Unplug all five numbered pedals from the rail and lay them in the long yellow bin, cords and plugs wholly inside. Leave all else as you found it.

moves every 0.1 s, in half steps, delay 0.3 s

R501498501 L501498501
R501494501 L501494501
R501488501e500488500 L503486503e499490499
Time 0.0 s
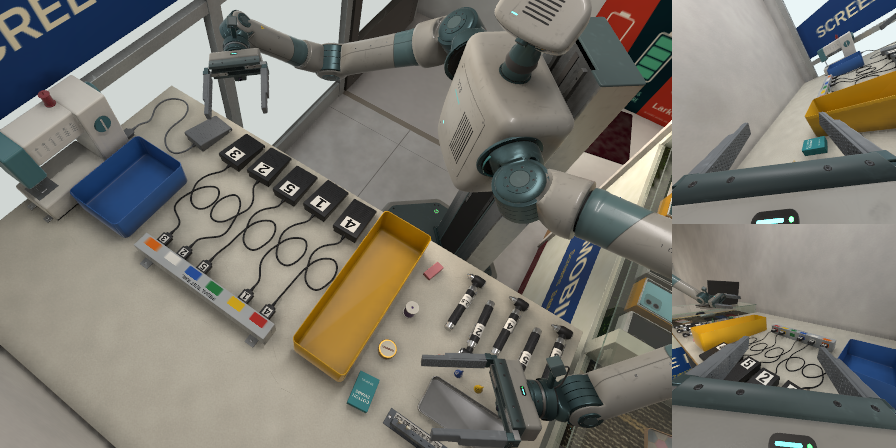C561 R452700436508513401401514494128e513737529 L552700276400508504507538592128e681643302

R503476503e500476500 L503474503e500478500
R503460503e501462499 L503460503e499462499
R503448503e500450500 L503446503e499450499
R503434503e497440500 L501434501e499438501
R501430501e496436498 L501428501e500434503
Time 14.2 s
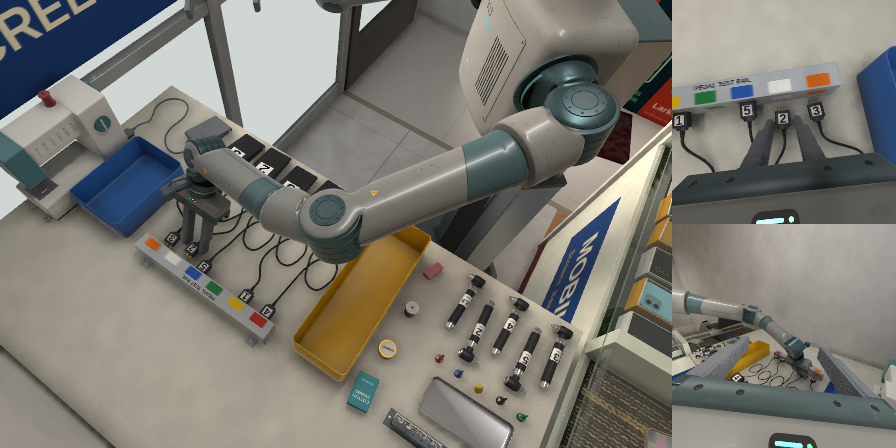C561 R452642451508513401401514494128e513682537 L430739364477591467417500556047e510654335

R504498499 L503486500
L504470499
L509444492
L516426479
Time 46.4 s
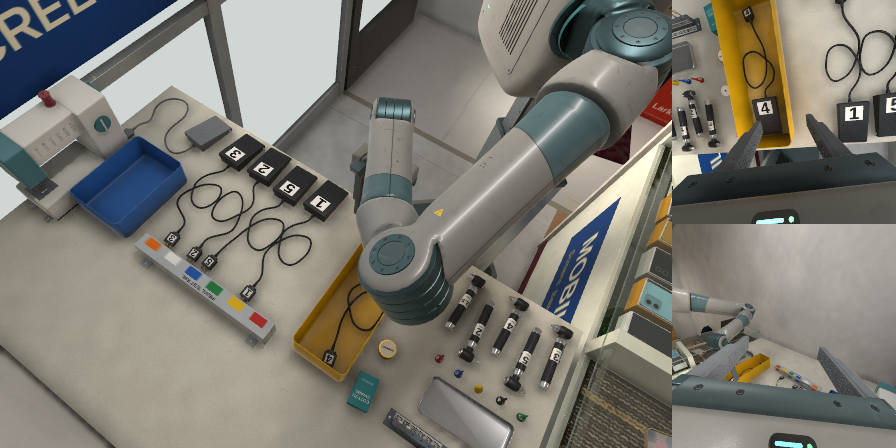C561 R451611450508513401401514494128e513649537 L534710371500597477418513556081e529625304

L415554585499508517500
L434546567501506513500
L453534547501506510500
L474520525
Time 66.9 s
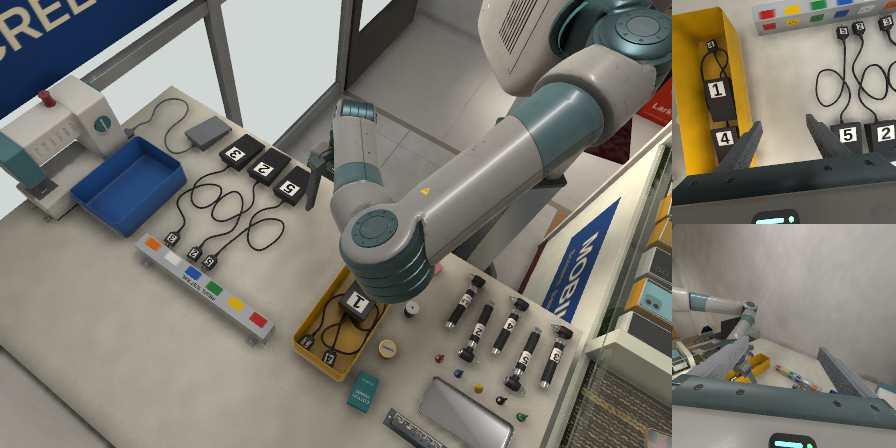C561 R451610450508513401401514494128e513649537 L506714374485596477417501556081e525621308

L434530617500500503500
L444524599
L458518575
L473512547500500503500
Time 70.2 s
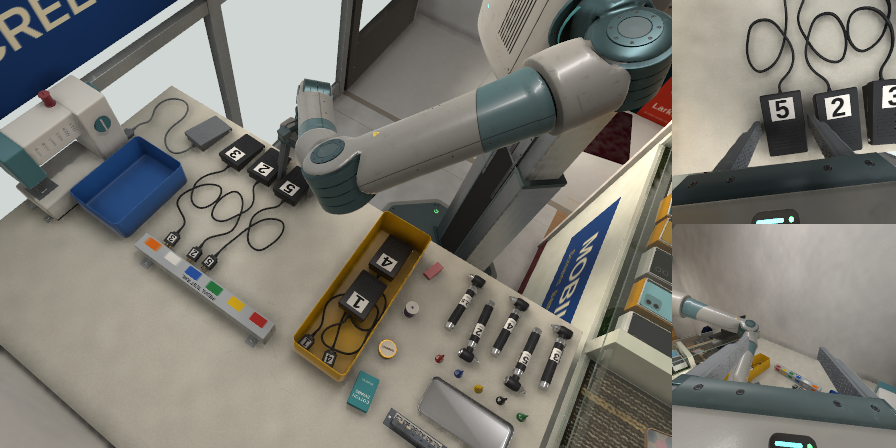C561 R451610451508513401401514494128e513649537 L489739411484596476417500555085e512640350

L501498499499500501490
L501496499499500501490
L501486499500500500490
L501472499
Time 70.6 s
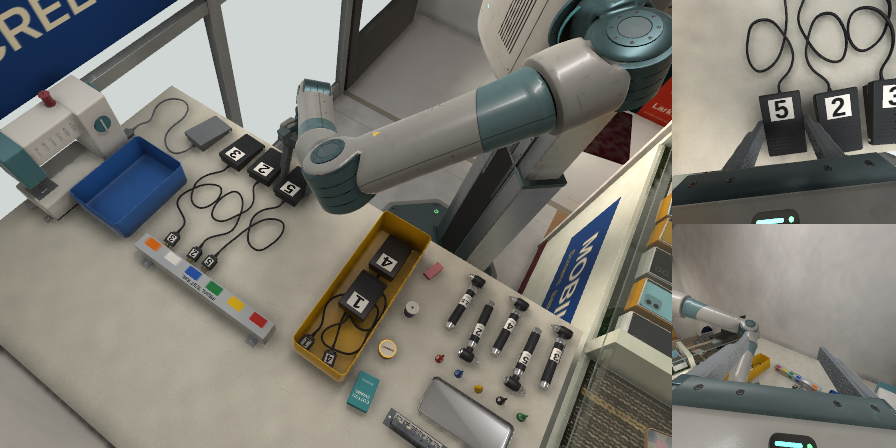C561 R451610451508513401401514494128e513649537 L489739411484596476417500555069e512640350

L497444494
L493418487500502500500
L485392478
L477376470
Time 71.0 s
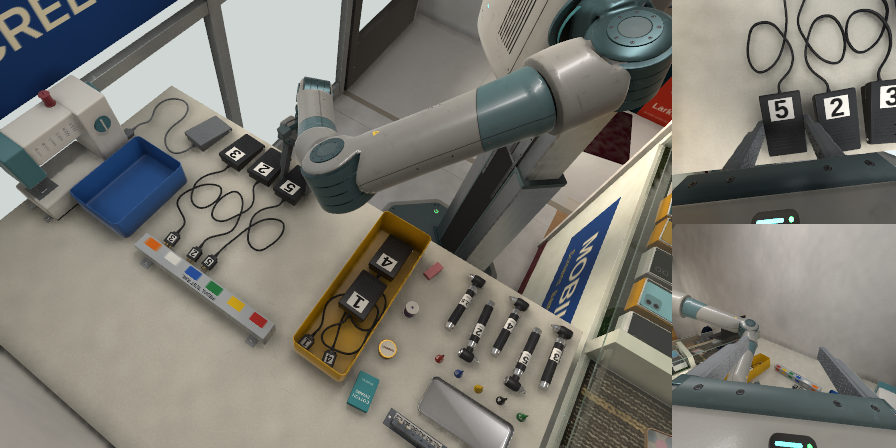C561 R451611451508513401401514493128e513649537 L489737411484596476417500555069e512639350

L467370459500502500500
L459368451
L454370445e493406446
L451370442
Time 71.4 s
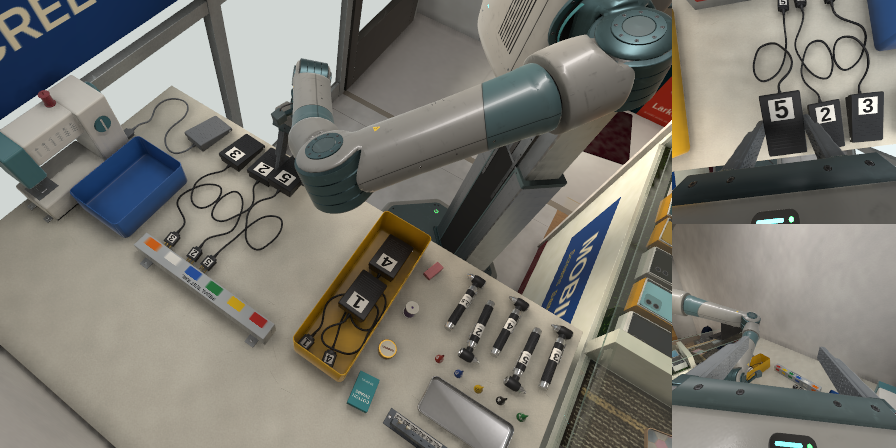C561 R451610451508513401401514493128e513649537 L486721407483596476417500556069e510631345

L451370442
L454368442
L459366445
L465366448
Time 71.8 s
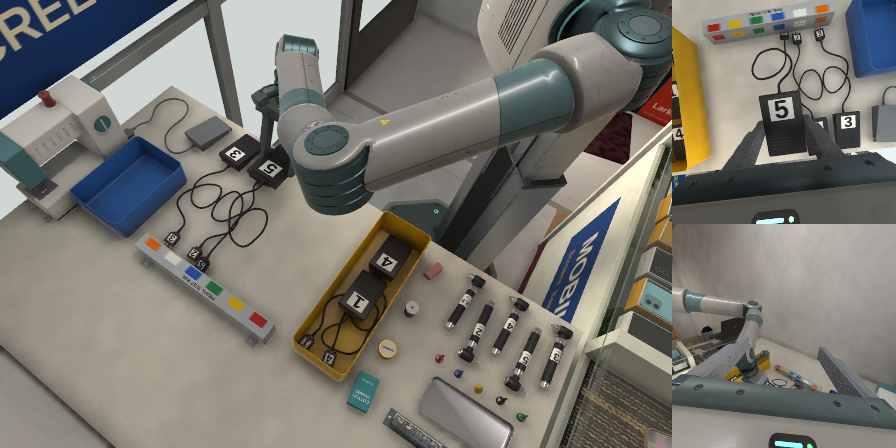C561 R451611450508513401401514494128e513649537 L478702399483596476417500556069e509616336

L473362454499500501500
L480362458e512414472
L493362460
L507366463
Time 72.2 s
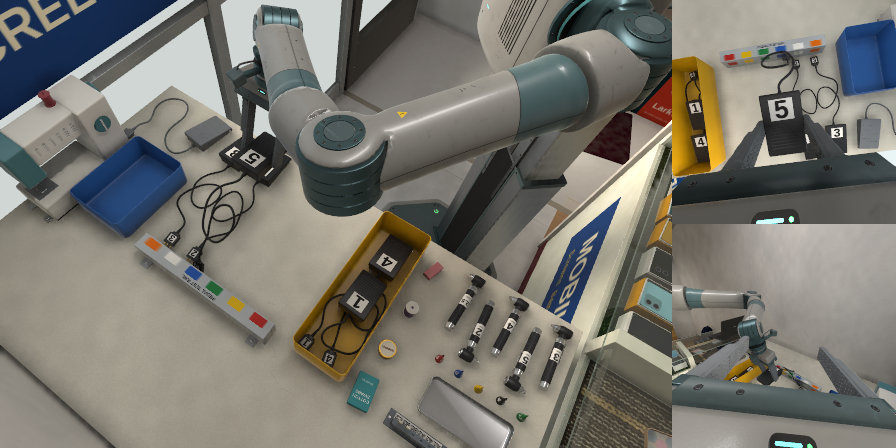C561 R451610450508513401401514493128e513649537 L472681391484596476417500556069e510603328

L525374463
L540382460499500499500
L557396455500500497500
L571410450500500494500e541444448
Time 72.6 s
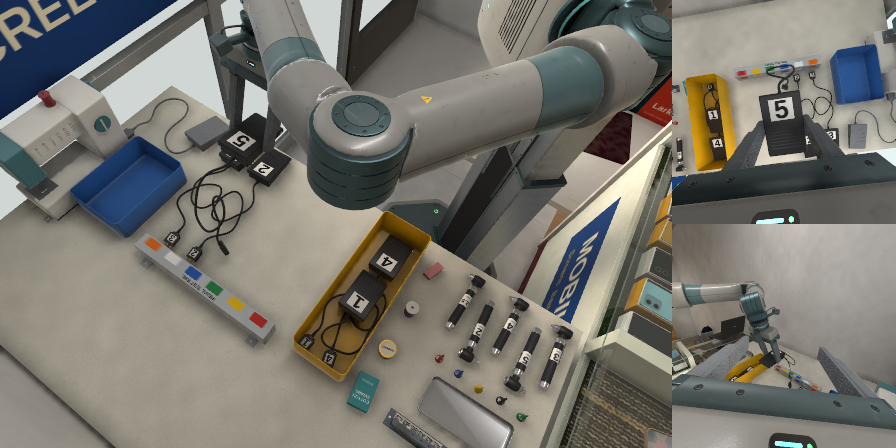C561 R451610451508513401401514493128e513649537 L470660385483596476418499557069e513590323

L588428442499500493500e551430444
L601442435499500490500e560436435
L613458427498500489500e565454429
L623472421499500487500e571478420
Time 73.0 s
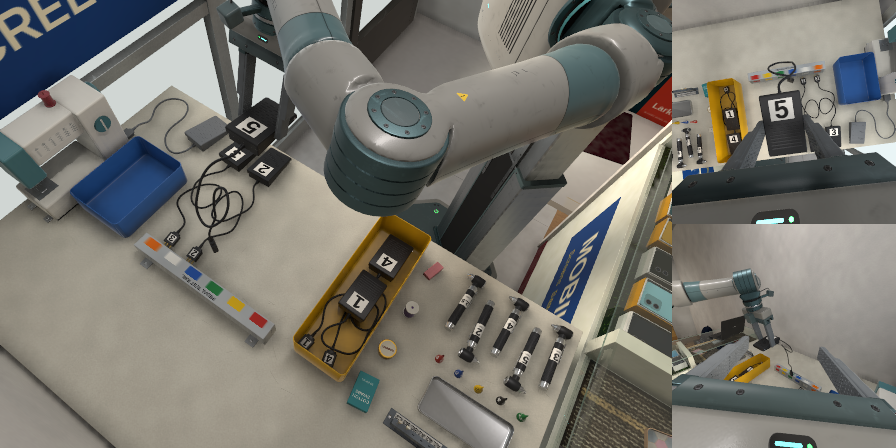C561 R451611450508513401401514493128e513649537 L479645378484596477418500557069e518580315

L627484416499500484500e573494418
L630492414499500482500e579502415
L630496414501500480500e583508419
L629498415501502480500e588512421
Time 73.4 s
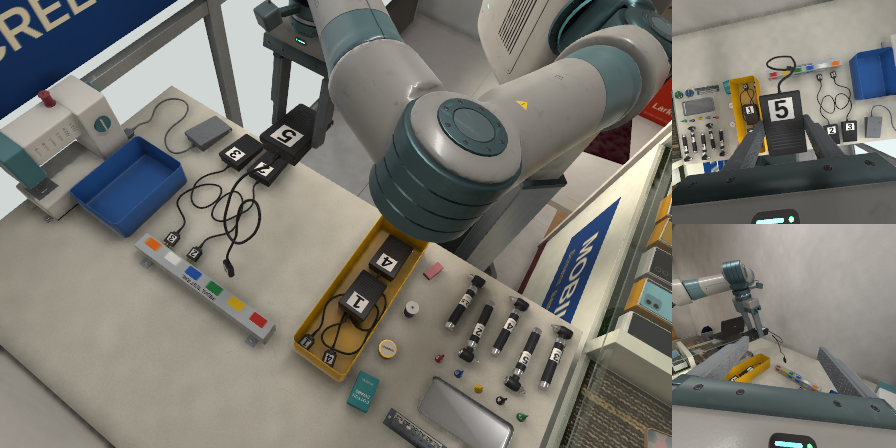C561 R451610450508513401401514493128e513649537 L495638367489596476418505557069e528572304

L624500419499502482500e586516428
L616500425498500483500e583516433
L603500434499500484500e577518445
L590500444498500486500e568514453
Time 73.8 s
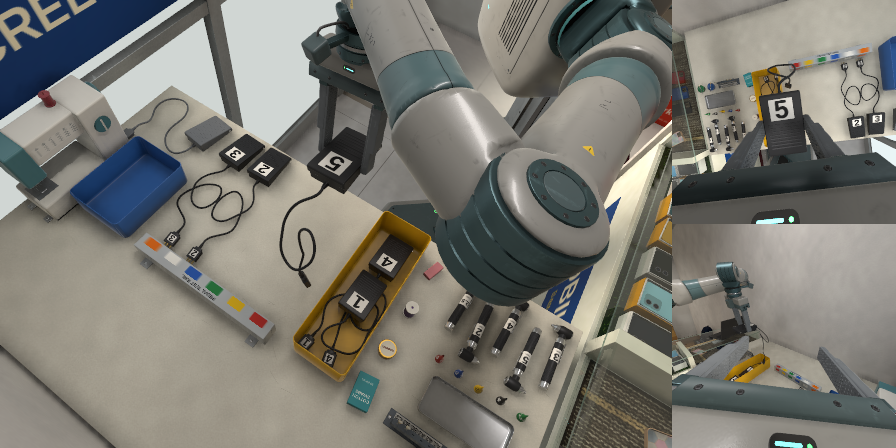C561 R451610450508513401401514493128e513649537 L515637354498597477419512558069e542572291

L574500453499500487500
L561498462499500490500
L543498473499500493500
L532498481
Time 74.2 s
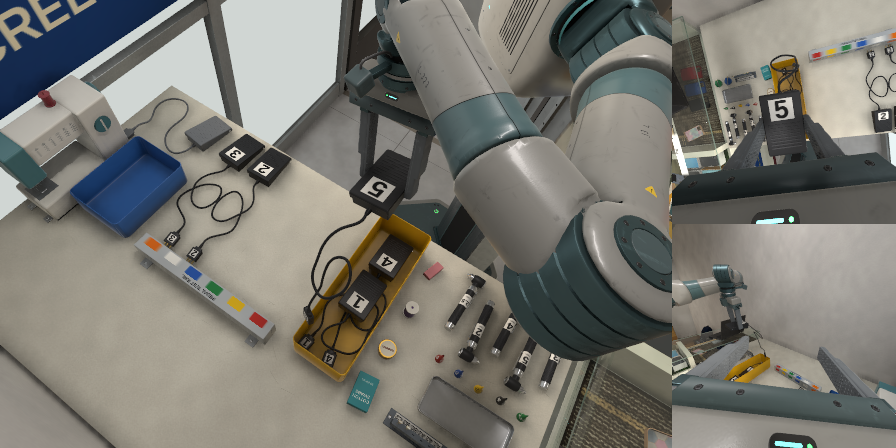C561 R451610450508513401401514494128e513649537 L530637344505597476421518558069e555574281

L520498489
hold
hold
hold
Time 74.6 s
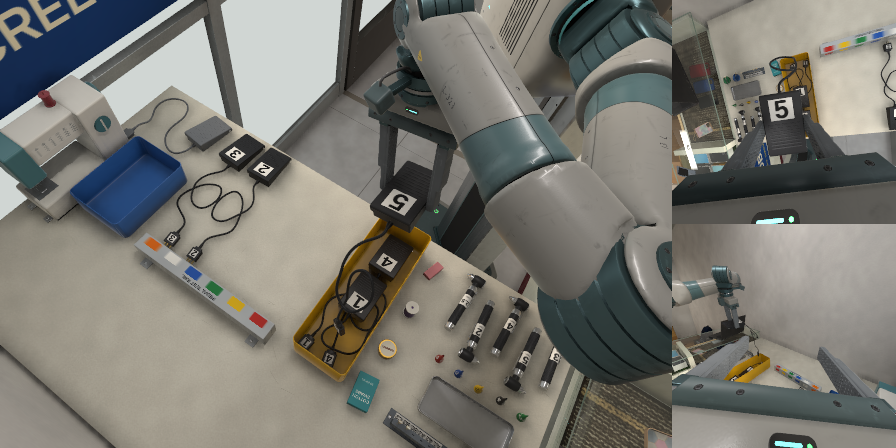C561 R451610450508513401401514494128e513649537 L537638340509597476422521558069e562576277

hold
hold
hold
L501496504
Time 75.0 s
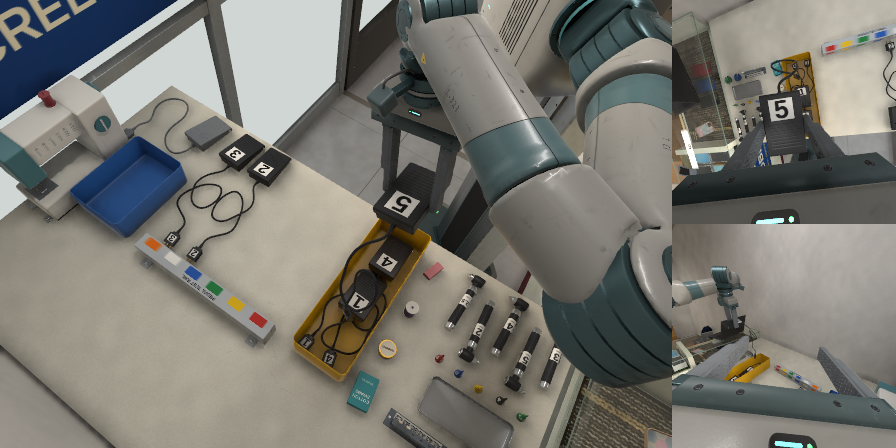C561 R451610450508513401401514494128e513649537 L538638339509597476422522558069e563576276

hold
hold
L503498503
hold
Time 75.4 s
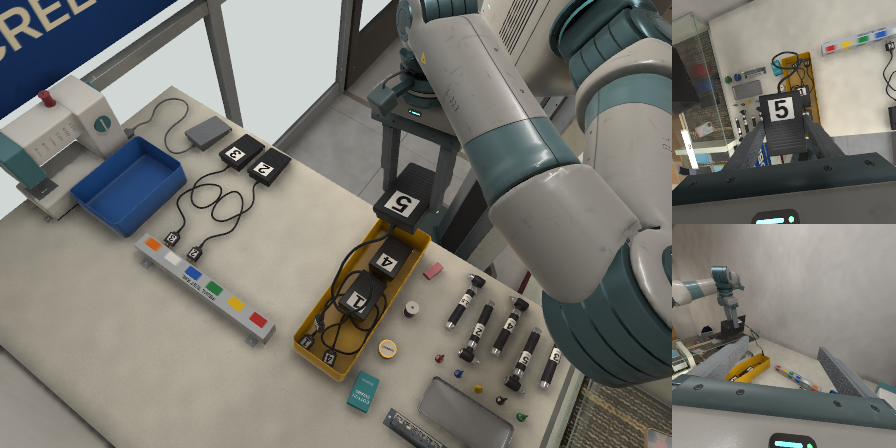C561 R451610450508513401401514494128e513649537 L538638339509597476422522558069e563576277

hold
hold
hold
hold
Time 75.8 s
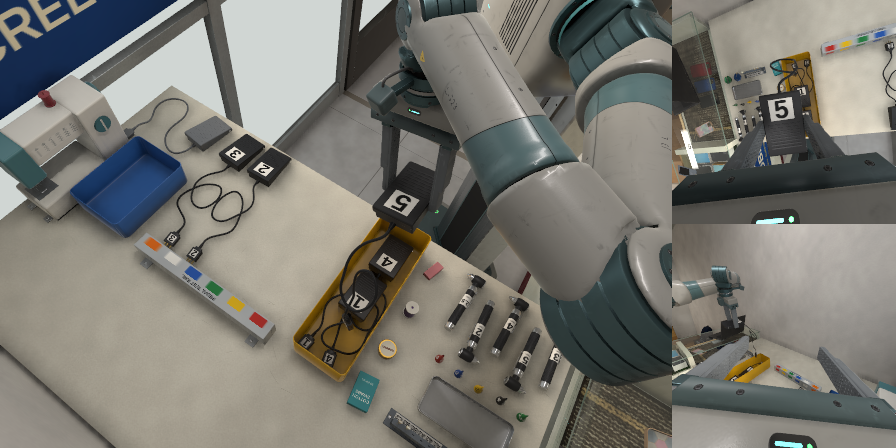C561 R451610450508513401401514494128e513649537 L538638339509597476422522558069e563576277

hold
hold
hold
hold
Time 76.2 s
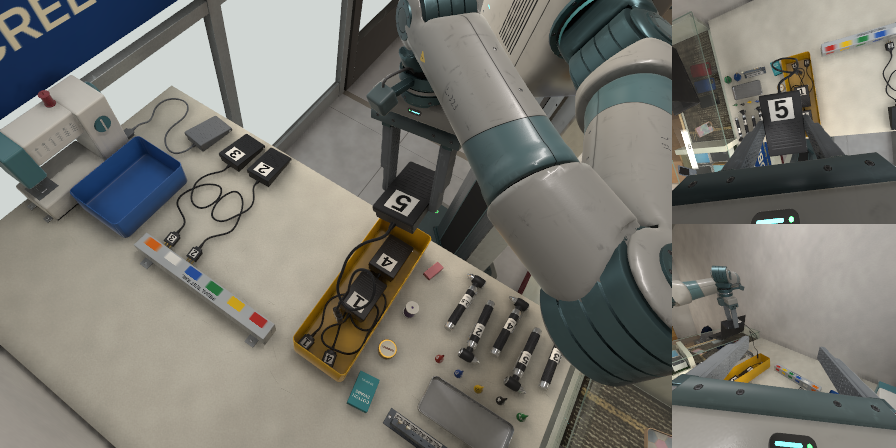C561 R451610450508513401401514494128e513649537 L538638339509597476422522558069e563576277

hold
hold
hold
hold
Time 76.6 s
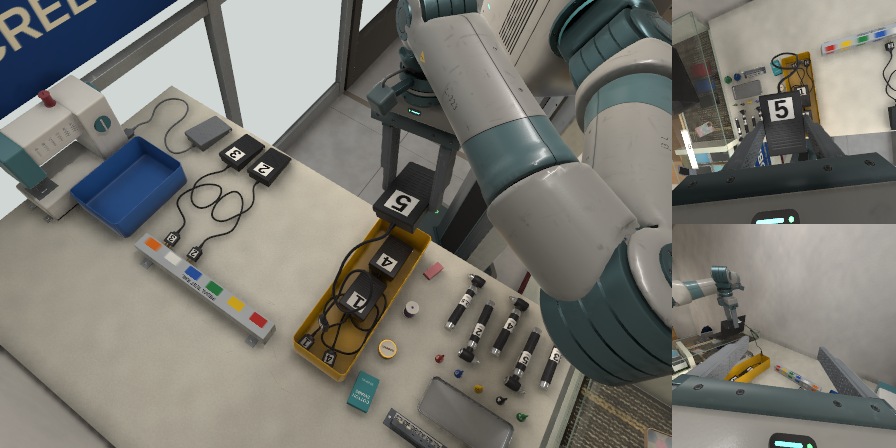C561 R451610450508513401401514494128e513649537 L538638339509597476422522558069e563576277

hold
hold
hold
hold
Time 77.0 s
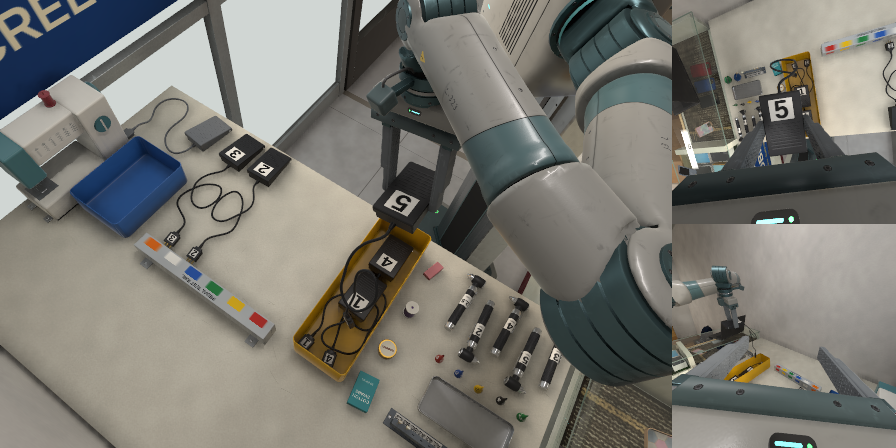C561 R451610450508513401401514494128e513649537 L538638339509597476422522558069e563576277

hold
L500508497
L496522490
L489544477496500501500
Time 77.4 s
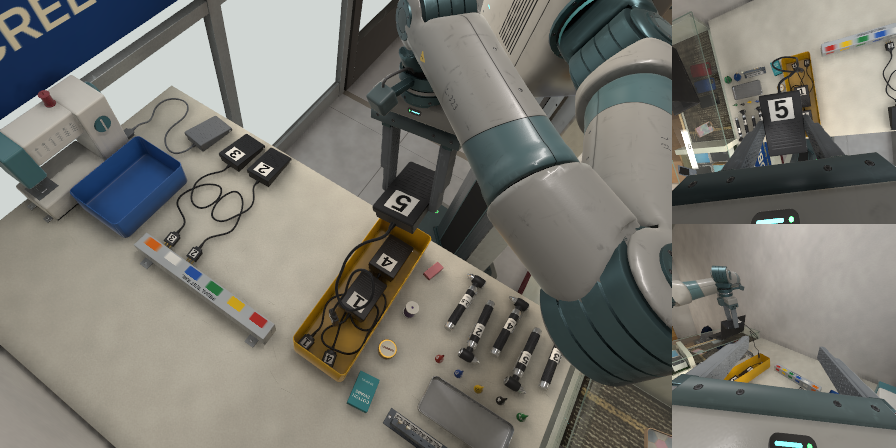C561 R451610450508513401401514494128e513649537 L538638339509597476422522558069e563576277

L483560464493500504500
L478568444487500507500
L475568430485500511500
L482576431485500511500
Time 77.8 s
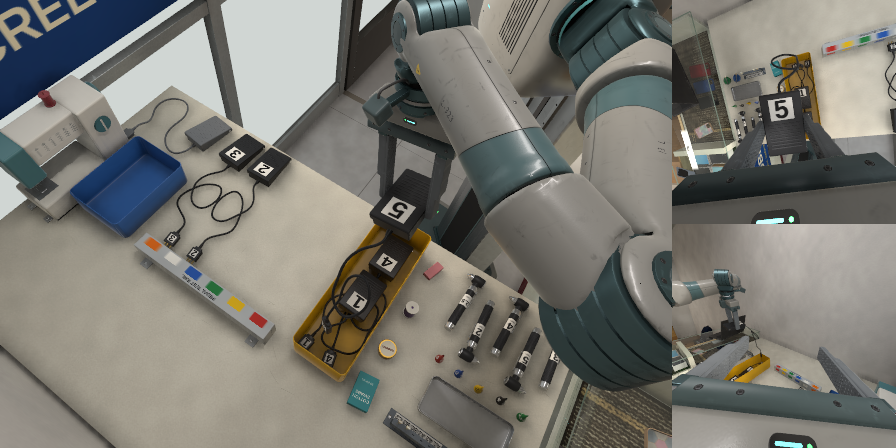C561 R451610450508513401401514494128e513649537 L537642337509596475421522558069e563578276

L489586444488500508500
L505602473494500503500e509548492
L514610503501500499500e491548503
L526612539506502492500e464548512
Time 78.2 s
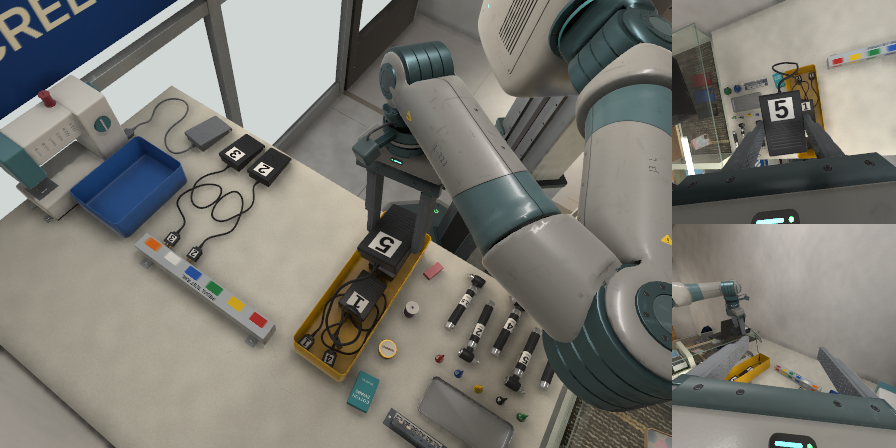C561 R451610450508514401401514494128e513649537 L533654327505595469420523556069e567586273

L535606566509502489500e437548526
L542594589509502483500
L549588605511502482500
L550582612511502482500
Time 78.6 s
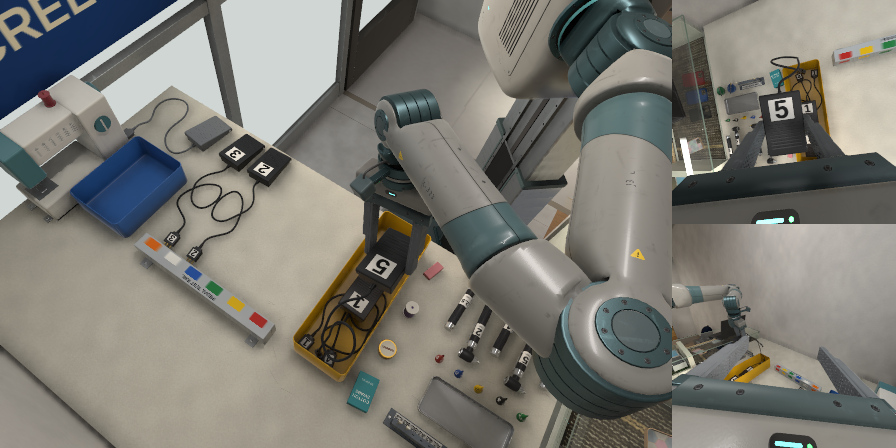C561 R451610450508514401401514494128e513650537 L535671328507595469421524556069e567593273

L550582609510500485500
L545586601
L541592588507498499500
L532600569504498510500
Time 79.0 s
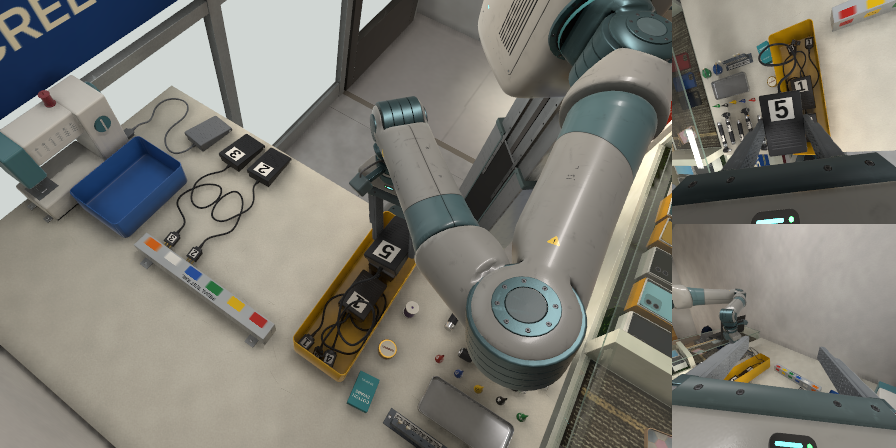C561 R451610450508513401401514494128e513649537 L541685343515595473424529558069e553601280

L524606549501498518500
L517606533493498528500
L515604522488498534500
L512596516482500539500
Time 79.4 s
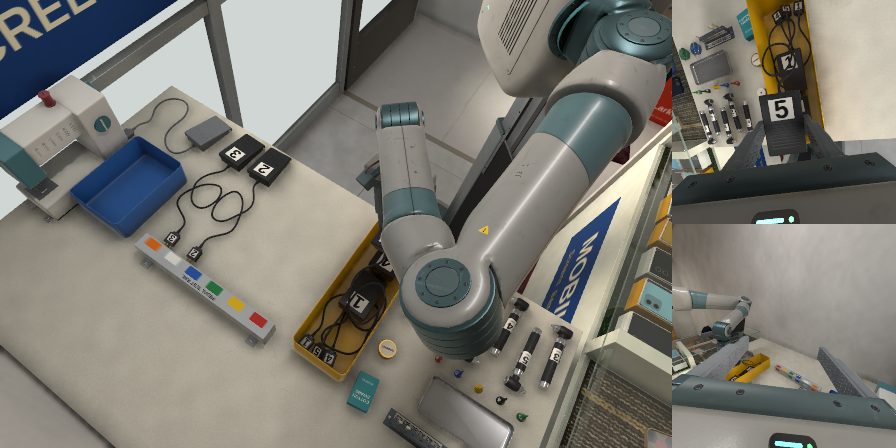C561 R451611450508513401401514493128e513649537 L546700356516596476424527559069e541614289

L509588513480500540500
L508582512484500542500
L508576509490500539500
L508564506498502532500
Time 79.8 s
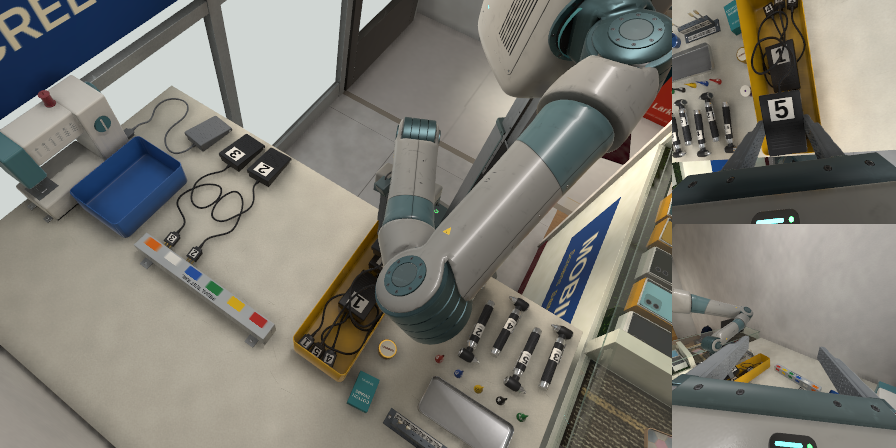C561 R451610450508514401401514494128e513649537 L548717360500595469419518556069e538631298

L507550502501502524500
L506530500
L503516500
hold
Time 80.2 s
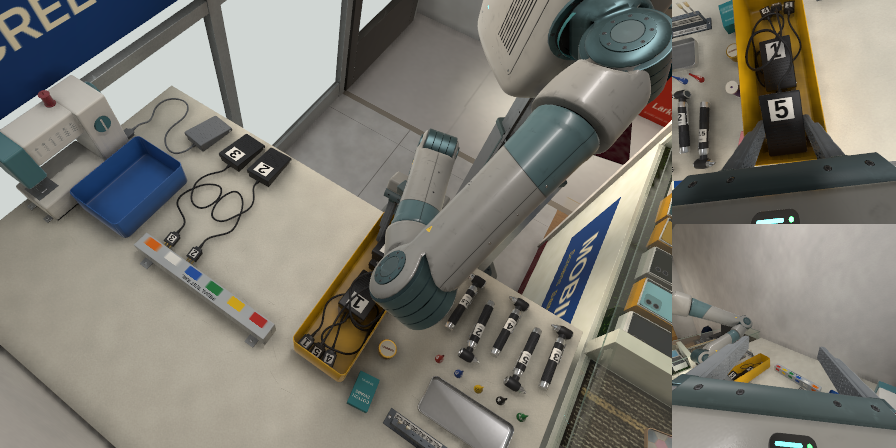C561 R451610450508513401401514493128e513649537 L549728361481591464417505556069e539646306

hold
hold
hold
hold
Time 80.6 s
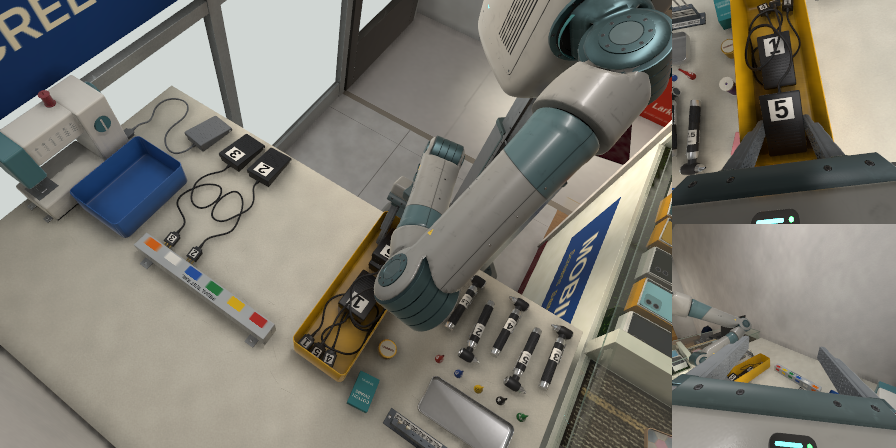C561 R451610450508513401401514494128e513649537 L550732361477591465417501556069e540650307

hold
hold
L503498497
Le496490498
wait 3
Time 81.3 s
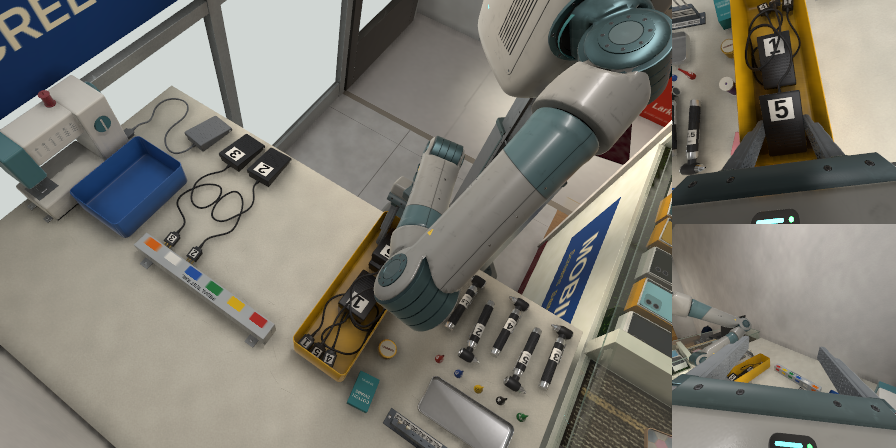C561 R451610450508513401401514494128e513649537 L550732361477591465417501556069e541650307

hold
L501498501501500501512
hold
L503498500
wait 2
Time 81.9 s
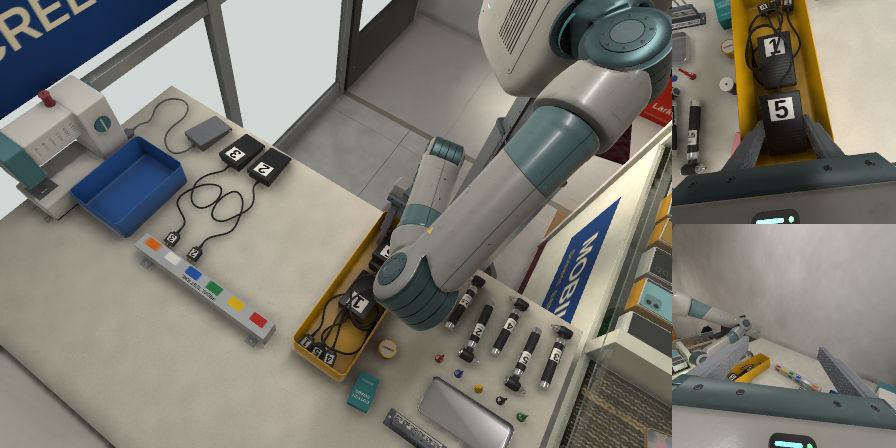C561 R451610450508513401401514494128e513649537 L550732361477591465417501556069e540649307

hold
L501494499500500497500
L500484497502500493500
L496464490506498483500
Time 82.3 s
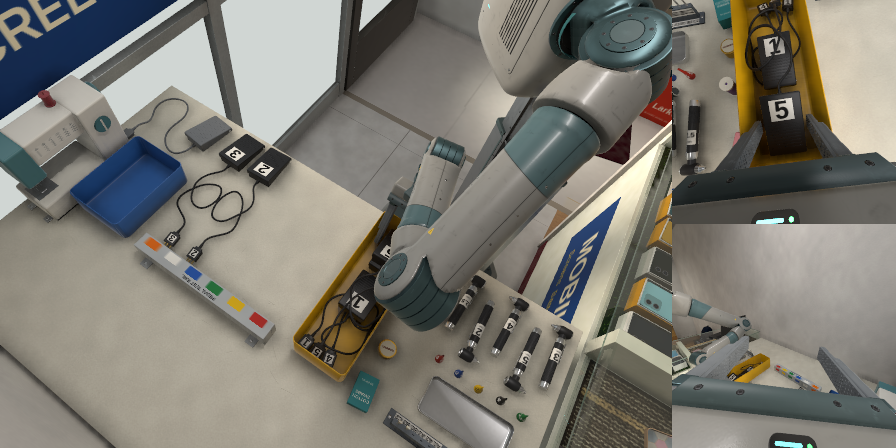C561 R451610450508513401401514494128e513649537 L550732361476591465417500556081e540649307

L491440484511498473500
L487418480515496467500
L488404484518496461500
L480402505520496462500
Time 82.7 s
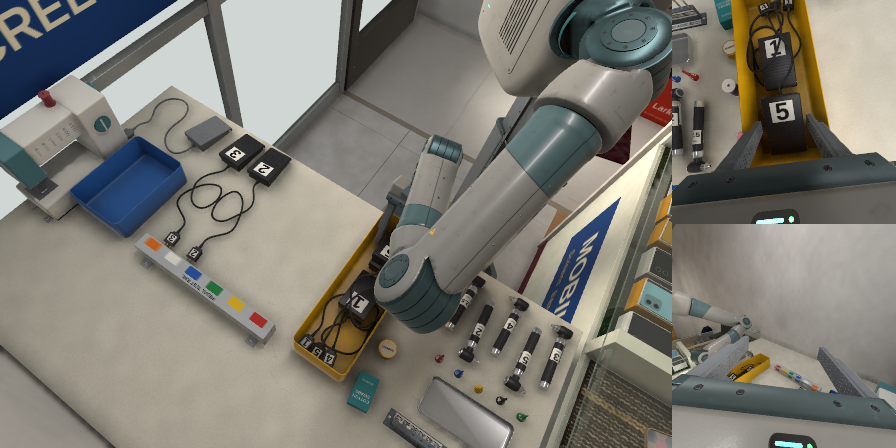C561 R451610450508513401401514494128e513649537 L549729360481592467417503556081e540647305

L462410536517498471500
L437432564510498485500e439436535
L412462582503500503500
L398488590498502516500
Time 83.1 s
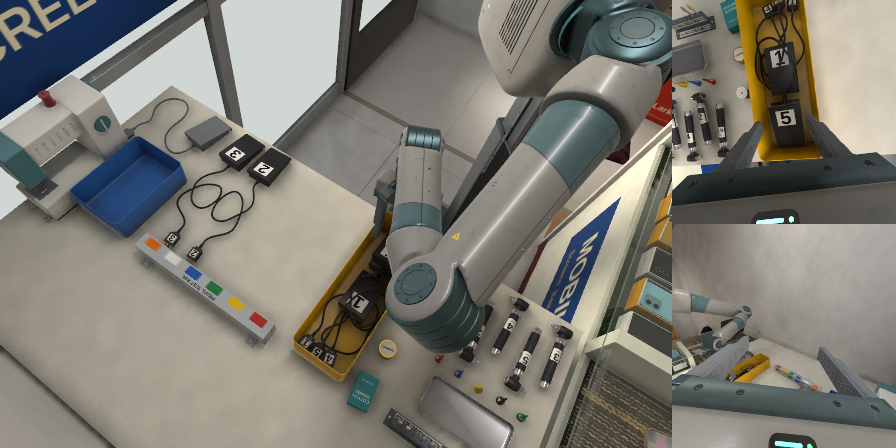C561 R451610450508513401401514494128e513649537 L546715359500597475418514555081e541629295

L389506593496502523500
L388514591496502523500
L388518591498500518500
L388520591500500514500
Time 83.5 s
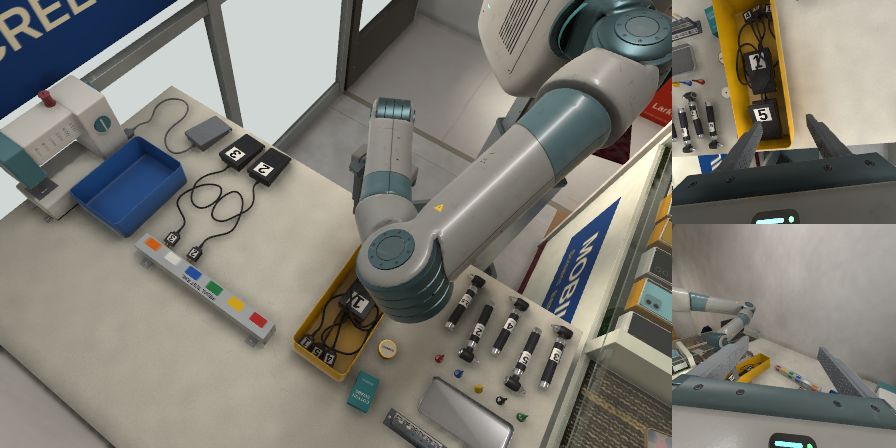C561 R451611450508513401401514494128e513649537 L533709370500597477418513556081e530622302

L391522591503498509500
L391524591504498507500
L391524591505498506500
L391524591
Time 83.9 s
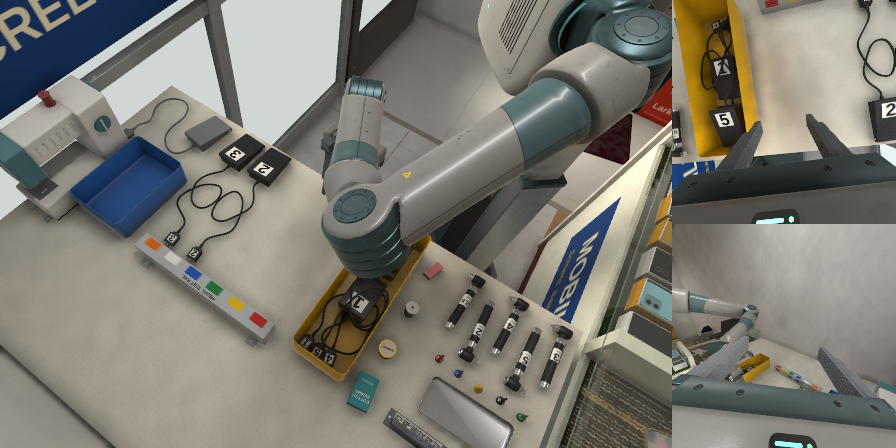C561 R451610450508513401401514493128e513649537 L515712385492597476417507556081e520624317

L391524591507498504500
L392524593e470510594
L391524591507498504500e473510600
L395524587
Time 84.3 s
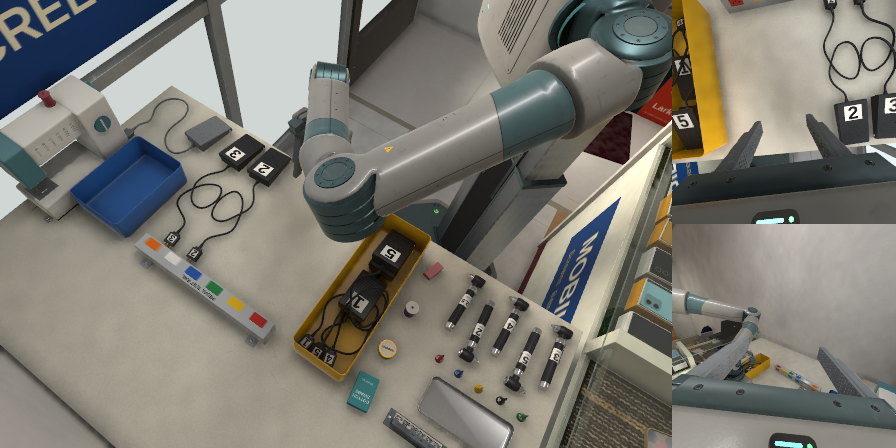C561 R451611450508513401401514494128e513649537 L498716399490597477416504555081e513626331

L400522583505498506500
L417518569
L437514553
L461508531
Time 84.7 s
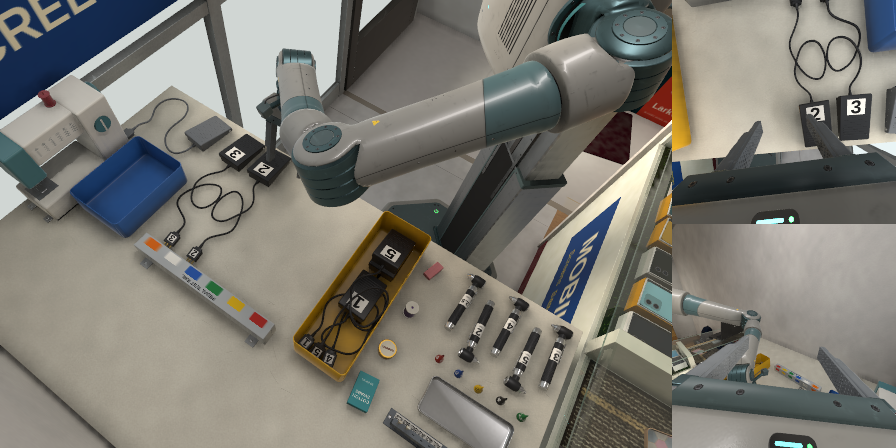C561 R451610451508513401401514494128e513649537 L480720413489597479416502554081e508628346

hold
L493500504
hold
hold
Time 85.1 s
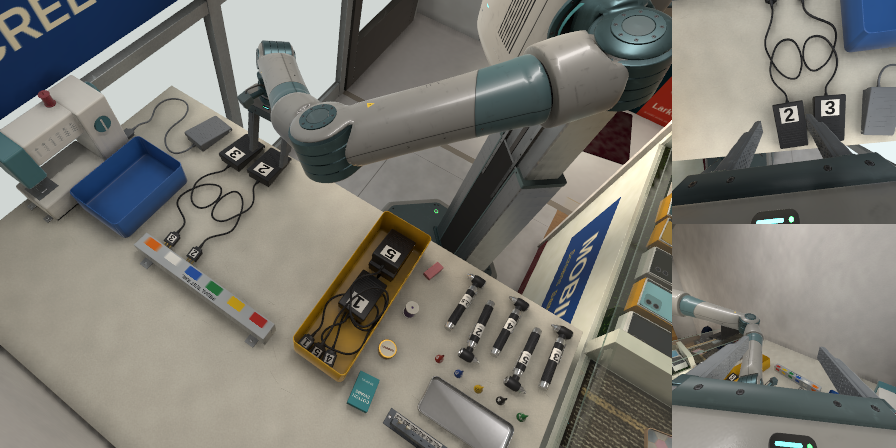C561 R451611451508513401401514494128e513649537 L470723421488597480415501553081e507630358

hold
L503508506
L505520511
L506540519501498499500
L508556520
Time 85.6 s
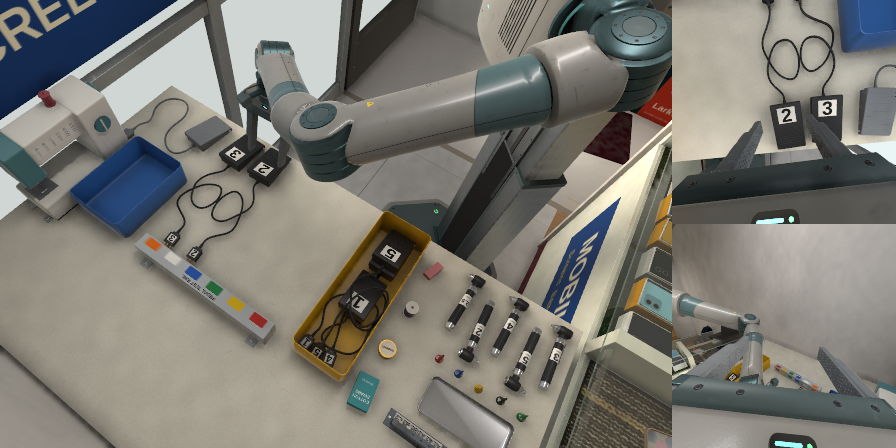C561 R451610450508513401401514493128e513649537 L470723422488597481415500553081e507630359

L507566516
L505566511501498501500
L506556503
L503542500
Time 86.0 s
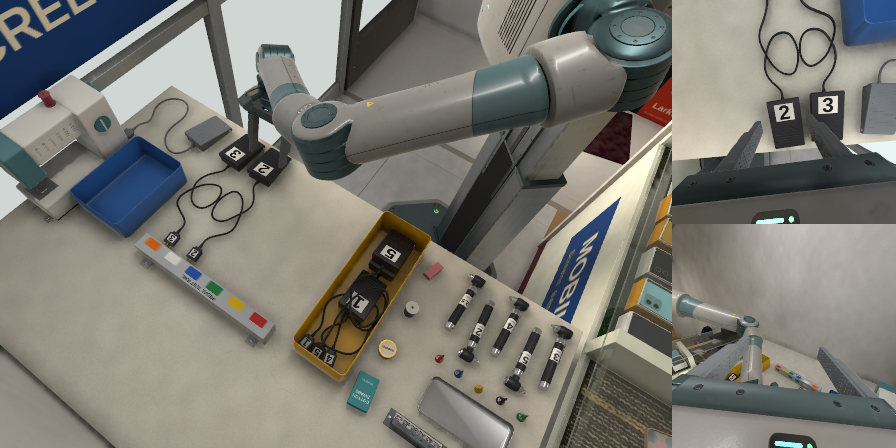C561 R451610451508513401401514494128e513649537 L470728424488597481415500553081e508633362

L504528499
L501516499
hold
hold
